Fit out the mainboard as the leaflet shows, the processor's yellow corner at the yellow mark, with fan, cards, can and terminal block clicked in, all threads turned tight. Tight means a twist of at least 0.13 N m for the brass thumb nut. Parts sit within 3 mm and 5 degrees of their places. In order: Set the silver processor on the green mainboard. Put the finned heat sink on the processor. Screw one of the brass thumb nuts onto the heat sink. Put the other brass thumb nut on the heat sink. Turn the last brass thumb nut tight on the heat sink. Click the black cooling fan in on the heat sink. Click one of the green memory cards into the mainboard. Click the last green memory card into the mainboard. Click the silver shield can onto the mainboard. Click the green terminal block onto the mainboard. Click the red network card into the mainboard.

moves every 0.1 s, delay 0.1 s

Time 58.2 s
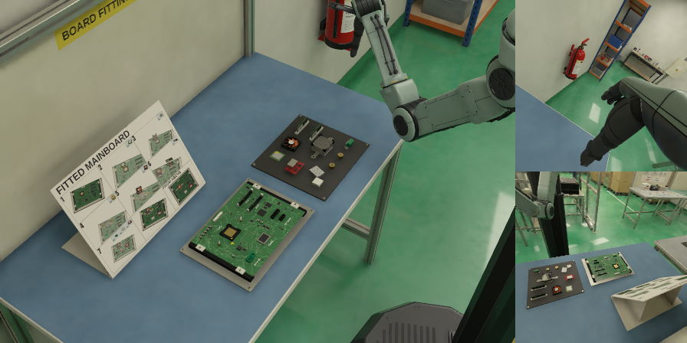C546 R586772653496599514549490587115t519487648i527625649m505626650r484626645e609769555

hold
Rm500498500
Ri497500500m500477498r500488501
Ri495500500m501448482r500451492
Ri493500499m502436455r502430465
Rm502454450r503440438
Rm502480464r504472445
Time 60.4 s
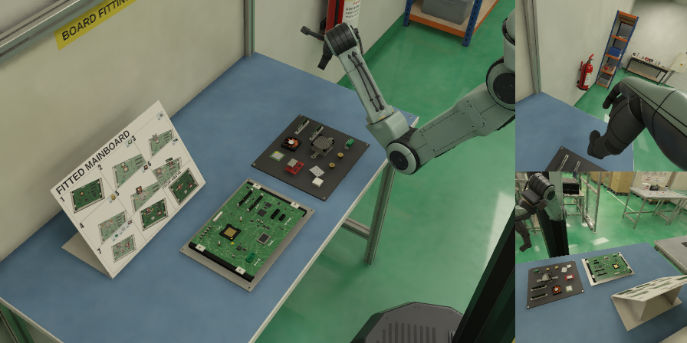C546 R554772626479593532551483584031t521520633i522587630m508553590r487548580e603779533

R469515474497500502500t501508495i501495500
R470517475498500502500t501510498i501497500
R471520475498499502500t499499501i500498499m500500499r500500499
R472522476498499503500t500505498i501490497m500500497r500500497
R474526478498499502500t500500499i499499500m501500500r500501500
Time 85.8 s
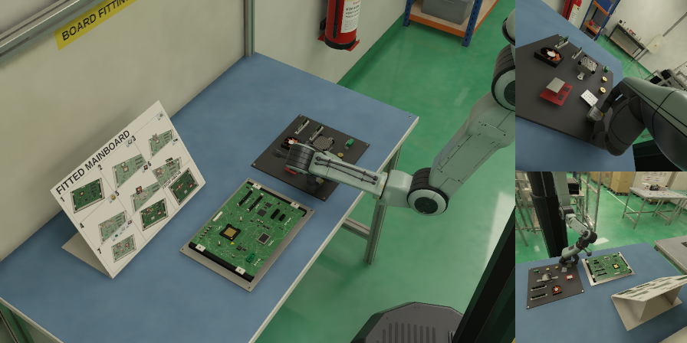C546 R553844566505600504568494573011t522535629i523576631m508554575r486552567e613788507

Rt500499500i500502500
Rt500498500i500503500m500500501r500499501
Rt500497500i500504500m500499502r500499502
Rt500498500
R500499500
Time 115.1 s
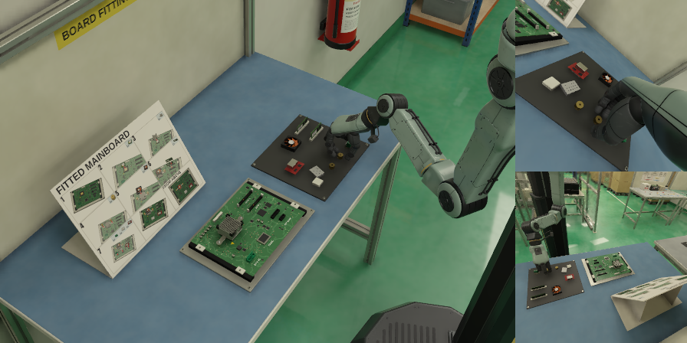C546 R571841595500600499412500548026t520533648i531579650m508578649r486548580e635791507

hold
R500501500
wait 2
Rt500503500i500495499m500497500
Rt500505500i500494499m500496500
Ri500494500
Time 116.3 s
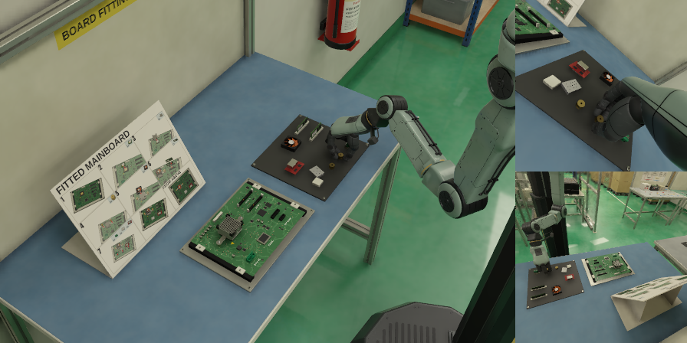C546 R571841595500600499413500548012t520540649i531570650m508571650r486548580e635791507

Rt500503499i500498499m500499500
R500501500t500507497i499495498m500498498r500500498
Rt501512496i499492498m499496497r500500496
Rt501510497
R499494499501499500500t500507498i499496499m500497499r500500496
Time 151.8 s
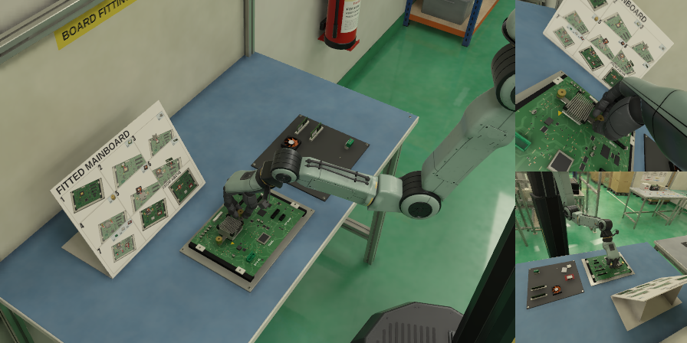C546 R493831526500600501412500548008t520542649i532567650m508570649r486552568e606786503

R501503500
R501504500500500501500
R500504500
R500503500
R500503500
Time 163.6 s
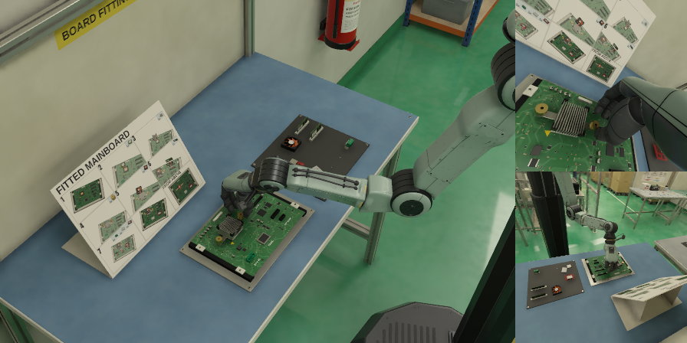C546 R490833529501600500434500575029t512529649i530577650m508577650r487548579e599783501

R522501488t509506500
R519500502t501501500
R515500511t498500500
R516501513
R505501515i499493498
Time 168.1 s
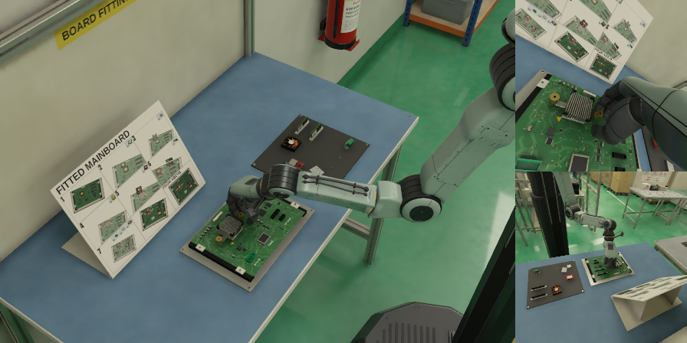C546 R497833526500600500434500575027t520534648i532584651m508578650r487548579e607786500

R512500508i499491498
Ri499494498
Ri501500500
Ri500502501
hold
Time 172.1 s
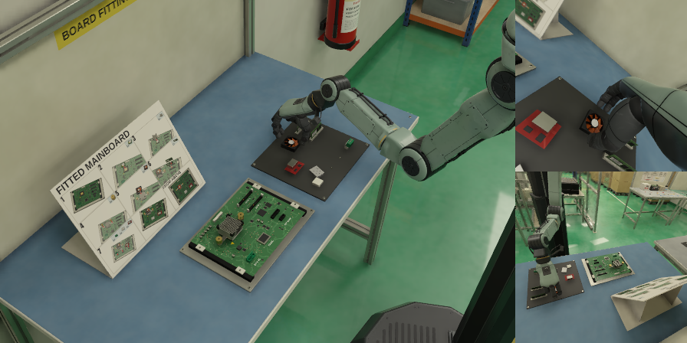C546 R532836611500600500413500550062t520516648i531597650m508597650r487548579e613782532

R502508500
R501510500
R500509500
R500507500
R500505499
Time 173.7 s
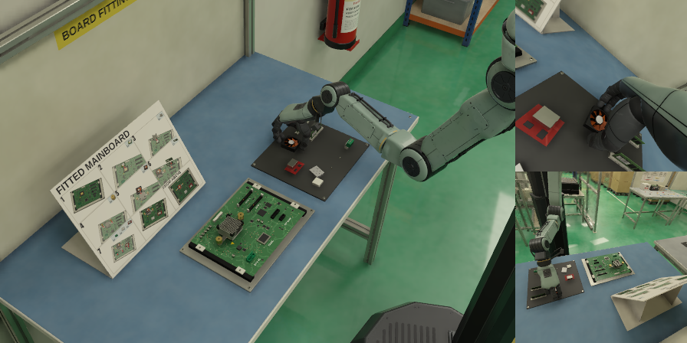C546 R532841611500600500414500550061t520516648i531597650m508596650r487548579e613782532

Rt500506500
Rt500504500i500495500m500495500
Rt500503500i500495500m500495500
Ri500495500m500495500
Rt500503500i500494500m500495500
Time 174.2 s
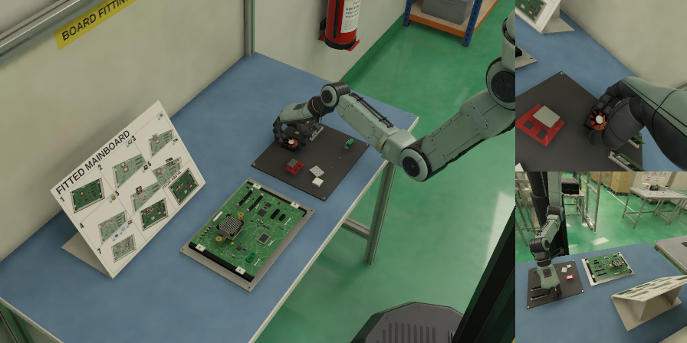C546 R532841611500600500414500550048t520522649i531590650m508589650r487548579e613782532

Rt500499500i500494500m500501500
Rt500505499i500497499m500498499
Rt501516498i499494499m500493498r500501497
Rt502527494i499489497m500488496r500500496
Rt502529493i499487497m500487496
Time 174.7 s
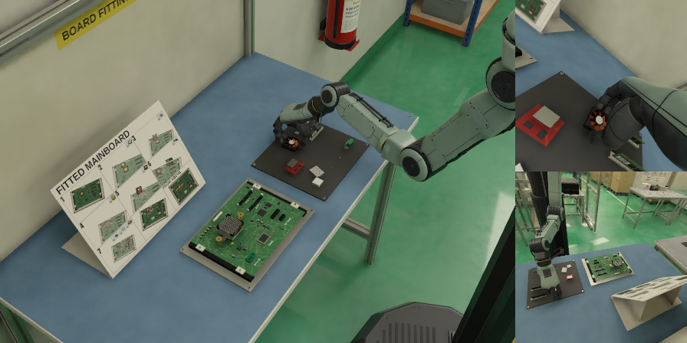C546 R532841611500600500414500550045t520524648i531588650m508588649r487549577e613782532

R499498500t502528493i499485497m499486496r500500497
R498488497501500501500r500500497
R497477494503500502500r500500497
R494473484507500506500r500501497
R491474474510500511500i498486497r500501497
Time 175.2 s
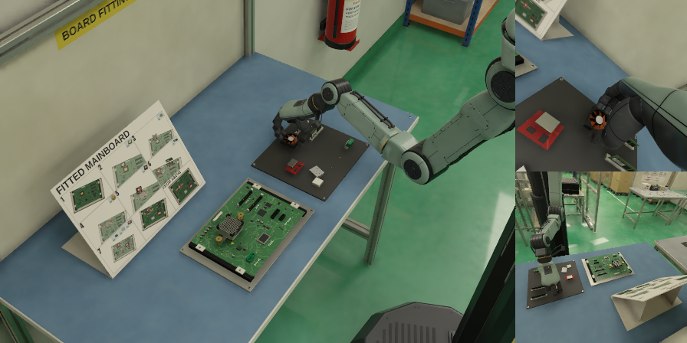C546 R530833608495600505414493550044t520524648i531587650m508587649r487549572e616785527

R489480468511500514500
R487484466511501514500r500501497
R483487461508501512500
R480488456504500510500
R477489453500500507500r500502499
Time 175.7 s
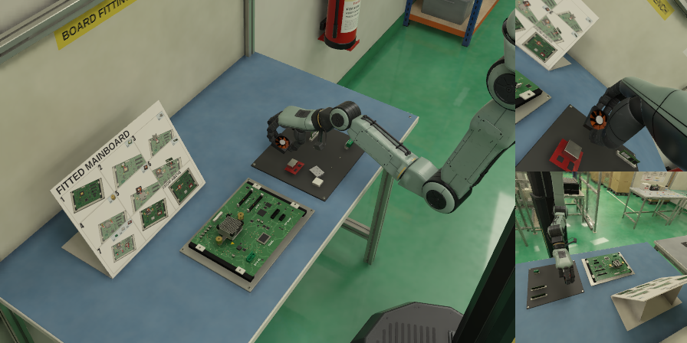C546 R522824588473594521419466548044t520524648i531587650m508587649r487550568e627791508

R476491452497500504500
R476492452496500502500
R476494452496500502500
R476496452496499502500
R476497452496499502500
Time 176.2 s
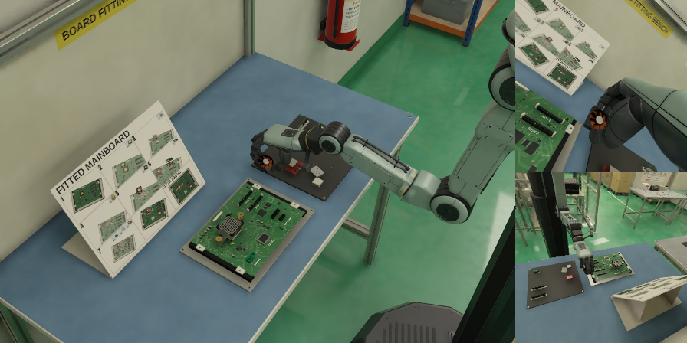C546 R508820562469594516421465550044t520524648i531587650m508587649r487552568e628791503

R476497452496500502500
R476498452496500502500
R476500453494500498500
R476501455493500492500
R477501461494500487500
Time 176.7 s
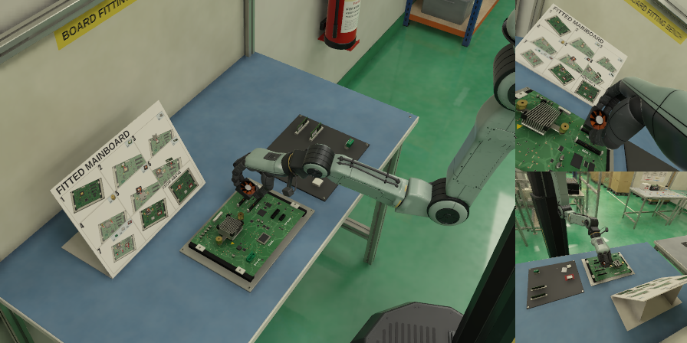C546 R496820535472596508420472554044t520524648i531587650m508587649r487552568e621790501

R479502466494499484500
R481502469495499484500
R483503472496500486500
R487504477497500490500
R491506483498500494500
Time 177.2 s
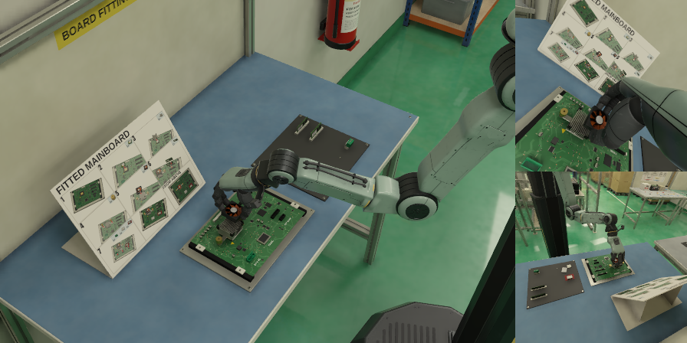C546 R487822518499600500417499555044t520524648i531587650m508587649r487552568e600784500

R495508490
R498508496500500499500
R500505499
hold
R500500500
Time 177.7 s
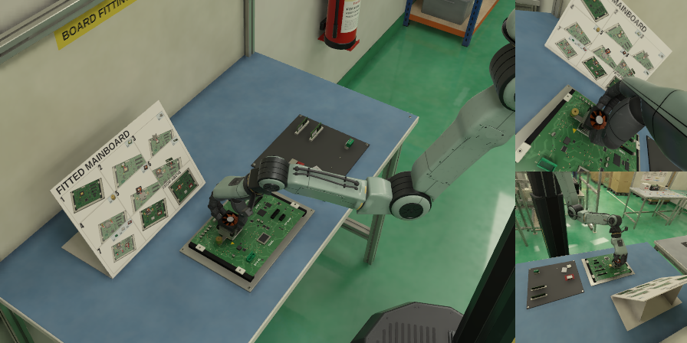C546 R486825516501600500417500555044t520524648i531587650m508587649r487552568e598783499

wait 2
R499502500500500501500
R499504501
R500504501499500501500
R500504500
R500504500
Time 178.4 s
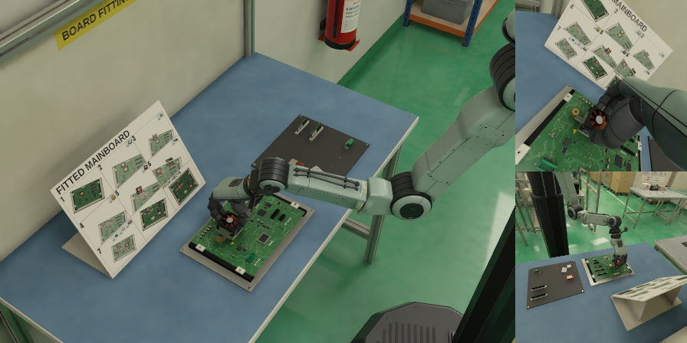C546 R485827516499600499417500555044t520524648i531587650m508587649r487552568e598783500

R500505500
R501507500
R501510499
R501512499
R501515500
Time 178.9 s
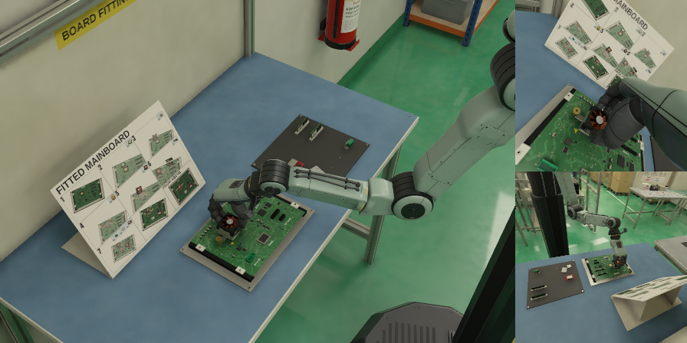C546 R485828516498600499417499555044t519524648i530587650m508587649r487552568e599783500

hold
R501513499
R501509499
R500504500
R500500500
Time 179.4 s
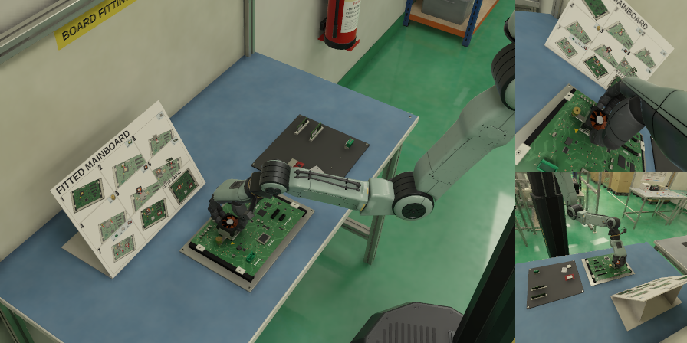C546 R485828516499600499417499555044t519524648i530587650m508587649r487552568e599783500

R500496500
hold
hold
Rt502522496i499489498m500490497
Rt500507499i500496499m500496499
Rt500499500i500501500m499500500
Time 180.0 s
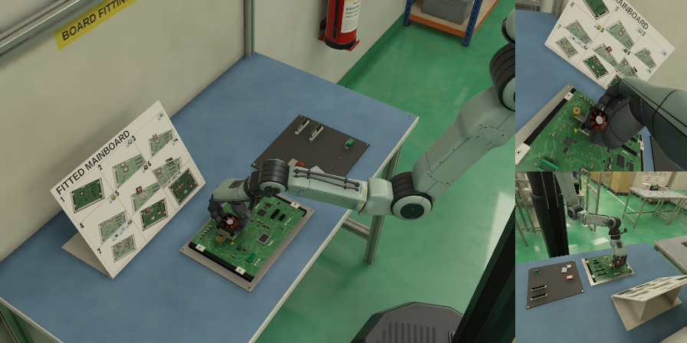C546 R485828516499600499417500555046t519523649i531587650m508587650r487552568e599784500

Rm500501500
Rt500500499i500501500
Rt500500499i500501500m500501500
Rt500498500i500503500m500503500
Rt500494501i500507500m500507500r500498503
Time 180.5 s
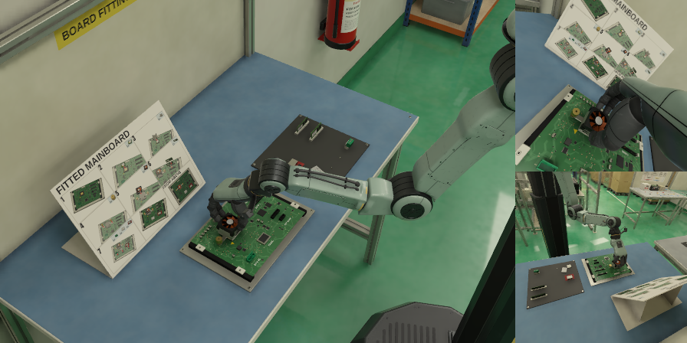C546 R485827516499600499417500555050t519521648i531590650m507590650r487552568e599783500

Ri500506500r500497507
Rt500497500r500497508
Rt501500500m501501500r500498507
Rr500499505
R500499500
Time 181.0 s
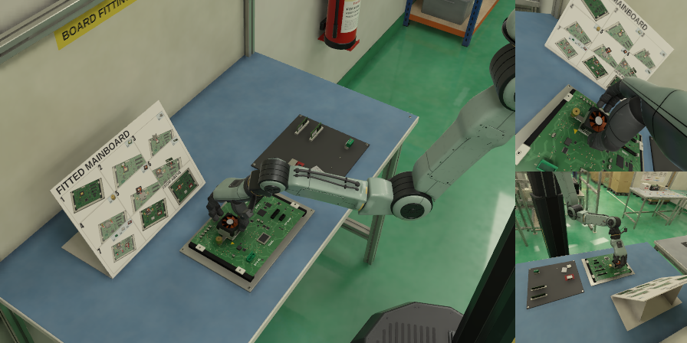C546 R485827516499600499417500555061t519516649i531595650m508596650r487548578e599783500

R500497500r500500502
R500493500
R500489500
R500487500
R500491500
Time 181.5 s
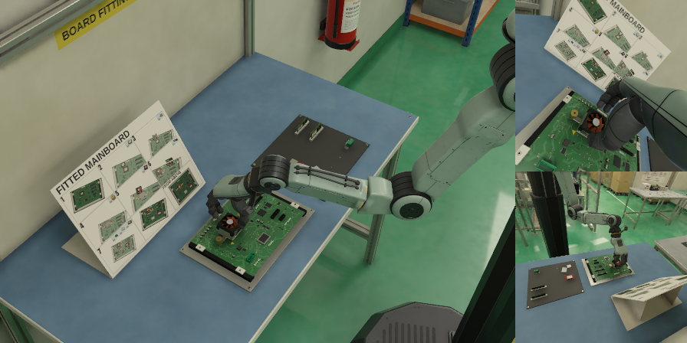C546 R485823516499600499417500555060t520516649i531595650m508596650r487548579e598783500

hold
hold
hold
R506494508501500502500t500504500i500496500m500496500
R512488517501500505500t500507500i500493500m500493500
R519489525502500510500t500510500i500490500m500490500
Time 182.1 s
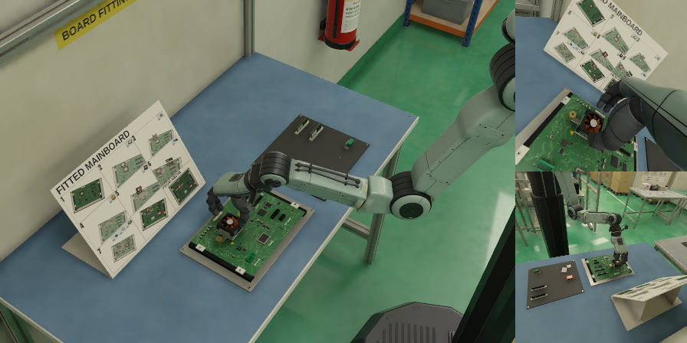C546 R487820518497600500417497555057t520518649i531593650m508594650r487548579e601785501

R523493530504500515500t500511500i500489500m500489500
R525497533505501517500t500511500i500489500m500489500
R526498534506501517500t500510500i500489500m500489500
R528499538506501512500t500510500i500494500m500495500
R529499543505501506500t500504500i500494500m500495500
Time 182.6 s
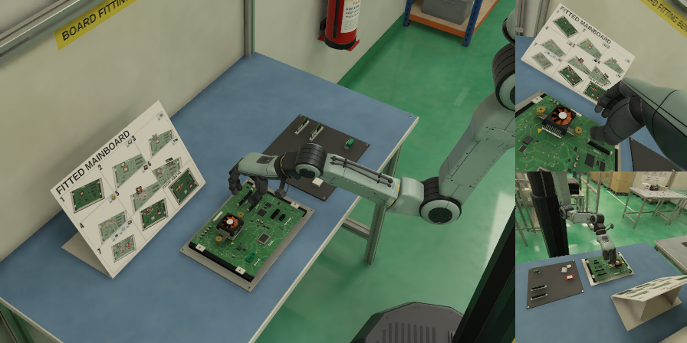C546 R498817536470595508421471554024t520534649i531577650m508577650r487548579e626791501

R529500546505502502500t500504500m500496500
R529501547504502499500t500502499i500498499m500498499
R529501546503502498500t500510497i499495498m499495498r500501498
R529501545503502498500t499500500i500499500m500499500r500500501
R529501545504502498500t500504499i500498500m500497500r500500499
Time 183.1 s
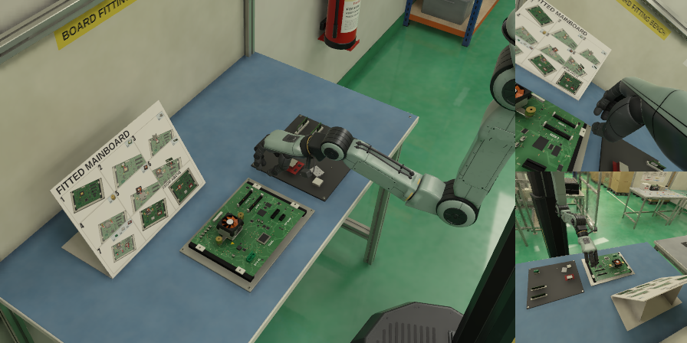C546 R514817561469594515423466554009t520543647i530570649m508571649r487549578e633792501

R529502545504502497500t501507498i500496499m500496499r500500497
R529504545504502497500t500498501i500501501m500501501r500500501
R529504546504502498500i500503501m500503501r500500502
R529505546503502498500t499494502
R529505545503502498500
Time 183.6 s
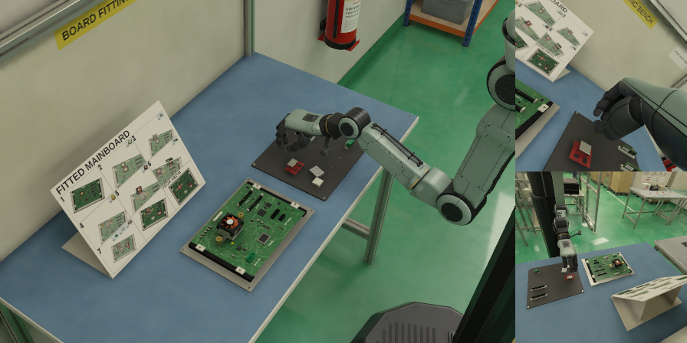C546 R530818587473594522423465554012t520541648i530571650m508572650r487548580e633791504

R528506545503502497500
R528508545501502495500
R526510544495501492500
R524512542490501489500
R520512538489501490500
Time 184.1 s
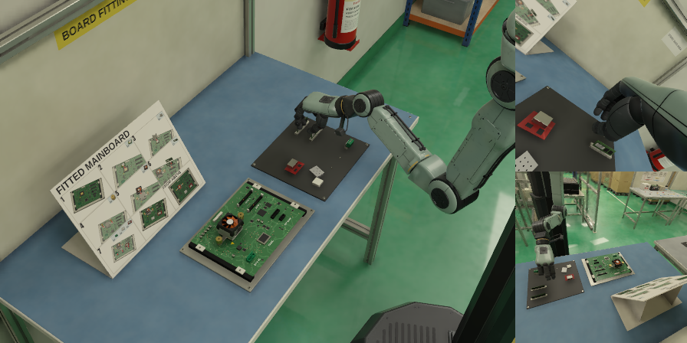C546 R546823611482597519421474556013t519540649i530572650m508572650r487549580e627789518

R516512530490501492500
R512513520493500494500
R508513513496500497500
R504511507
R502509503500501499500
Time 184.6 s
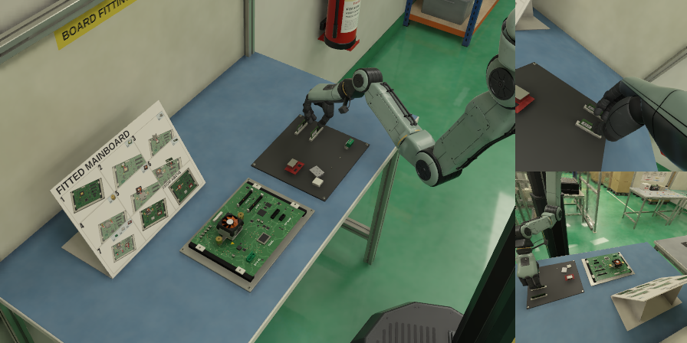C546 R553831624493600505420491559013t519540649i530572650m508572650r487549580e623785530

R500506500
R499502499500500500500
R500500499
hold
R500501500
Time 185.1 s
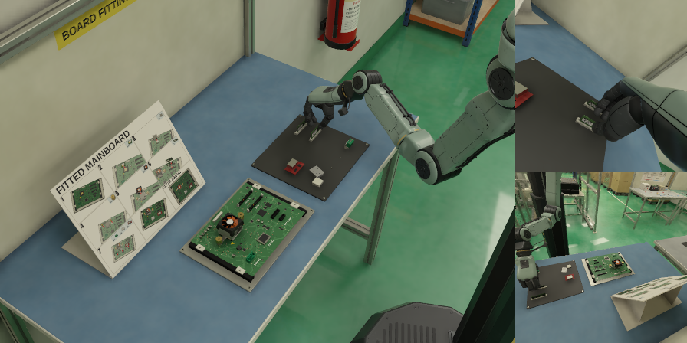C546 R553833624494600505420492559013t519540649i530572650m508572650r487549580e623785530

R501504501
R501508501
R501510501
R500510501
R500509500
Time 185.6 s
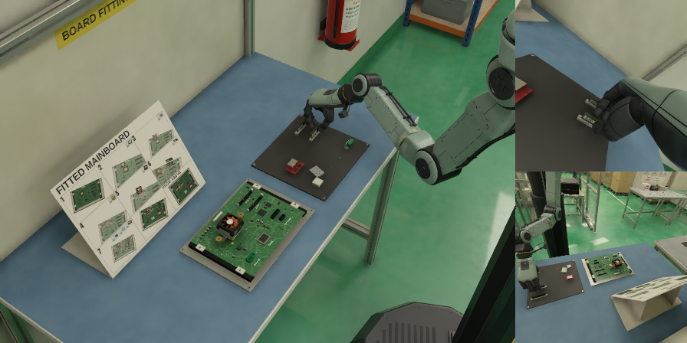C546 R554837624494600505420492559013t519540649i530572650m508572650r487549580e623785531

R500507500
hold
hold
hold
Rt500504500i500496500m500496500
Rt500505500i500495500m500495500
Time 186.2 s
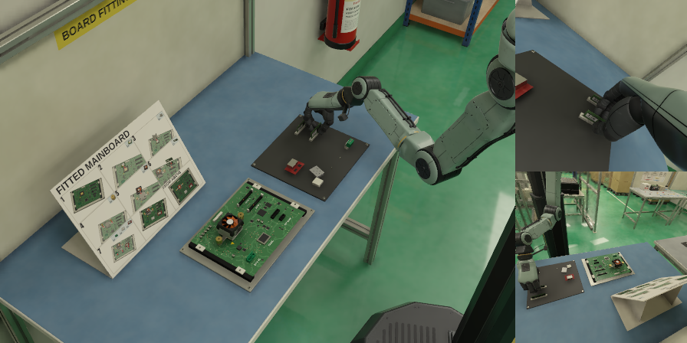C546 R554839624493600505420492559013t519540649i530572650m508572650r487549580e623785530

Rt500505500i500494500m500495500
Rt500505500i500494500m500495500
Rt500504500i500494500m500495500
Rt500501500i500499500m500499500
Rt501508497i499497498m500497498r500500499
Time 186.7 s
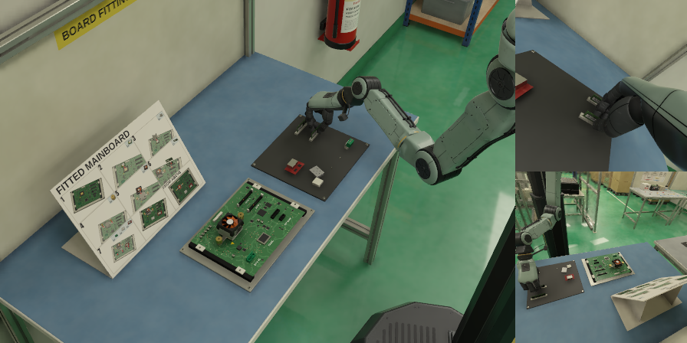C546 R554838624493600505420492559001t519545649i531564651m508565651r487549580e623785530

Rt502516494i498494497m499494496r500500496
Rt502520492i498491496m499491495
Rr500500496
R499494499t502519493i498490496m499490495r500500497
R498483497r500500497
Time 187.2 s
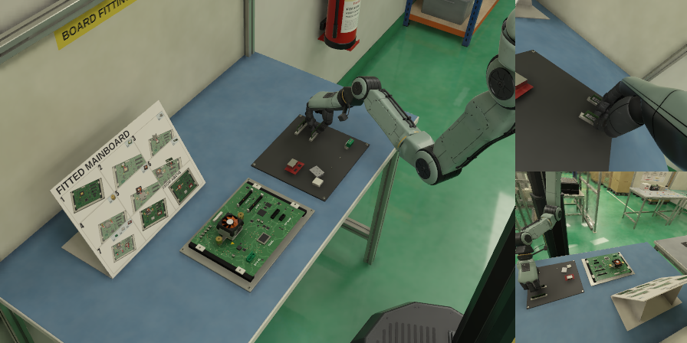C546 R554838624494600505420492559000t519548648i530564650m508565650r487549575e623785530

R494476489503500502500r500500497
R487476477508500505500r500501497
R482481466511500508500
R479485460513500510500r500501497
R477490458510500510500
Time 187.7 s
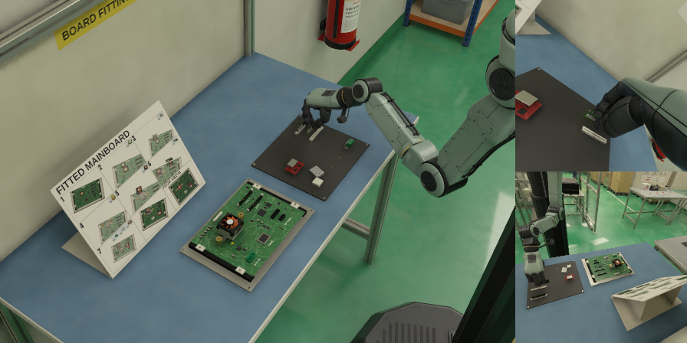C546 R547827614485597517421478558000t519548648i530564650m508565650r487550571e628790515

R475493457505500508500
R474494457501500506500r500501498
R473495457499499504500
R473496457497499503500
R473497457497499502500
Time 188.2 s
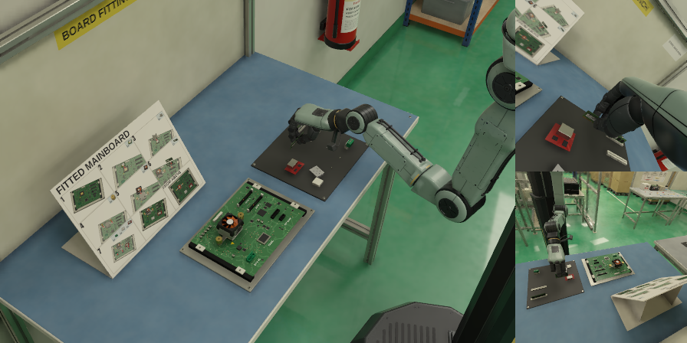C546 R531823588474594523425465556000t519548648i530564650m508565650r487551567e634792503

R473498457497499502500
R473499457496499502500
R473501457495499501500
R472501457494499498500
R472501459494499494500
